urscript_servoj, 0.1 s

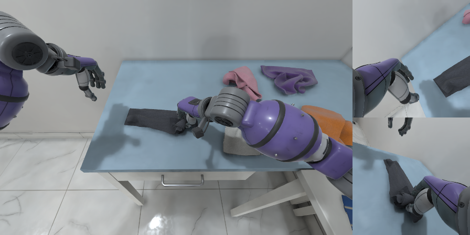R joints 72 39 -60 120 34 -67 34, 486 -32 840, 9 6 -99, 81 57 11, 7, tips 15 36 124, 20 58 125, 4 58 125, -13 52 122. L joints 69 51 -26 118 49 -90 34, 526 244 953, 0 0 -100, -100 9 0, 40, tips 15 -19 124, 21 -74 126, 4 -75 125, -13 -75 121. Torso joints 391. Base. Head 0 52. Camera 174 0 1263, 62 0 -78, 0 -100 0
servoj([1.2491, 0.6748, -1.0399, 2.0862, 0.5892, -1.1608, 0.5875]) # right
rq_move(237) # right
set_thumb([0.015, 0.036, 0.124]) # right
set_index([0.020, 0.058, 0.125]) # right
set_middle([0.004, 0.058, 0.125]) # right
set_ring([-0.013, 0.052, 0.122]) # right
servoj([1.2054, 0.8906, -0.4499, 2.0624, 0.8482, -1.5787, 0.5849]) # left
rq_move(147) # left
set_thumb([0.015, -0.019, 0.124]) # left
set_index([0.021, -0.074, 0.126]) # left
set_middle([0.004, -0.075, 0.125]) # left
set_ring([-0.013, -0.075, 0.121]) # left
set_torso([0.391])
set_base([0.000, 0.000, 0.0000])
set_head([-0.0015, 0.9019])

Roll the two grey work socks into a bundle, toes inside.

servoj([1.2474, 0.6748, -1.0423, 2.0807, 0.5911, -1.1599, 0.5850]) # right
rq_move(255) # right
set_thumb([0.019, 0.068, 0.109]) # right
set_index([0.019, 0.040, 0.117]) # right
set_middle([0.005, 0.047, 0.121]) # right
set_ring([-0.013, 0.051, 0.122]) # right
servoj([1.2066, 0.8897, -0.4506, 2.0611, 0.8479, -1.5792, 0.5845]) # left
rq_move(148) # left
set_index([0.020, -0.074, 0.126]) # left
set_head([-0.0015, 0.9008])
